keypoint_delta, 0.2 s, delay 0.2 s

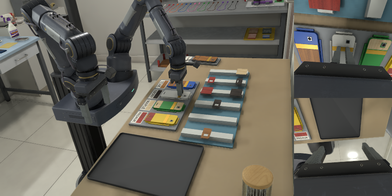R -232 485 804, 0 100 0, -38 0 -92, 110. L 65 679 1195, 0 100 0, -38 0 -93, 13. Base. Camera 712, -7 50 86, 99 14 0

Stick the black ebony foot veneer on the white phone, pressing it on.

R500499500 L539468507486501462517501536 B500500500
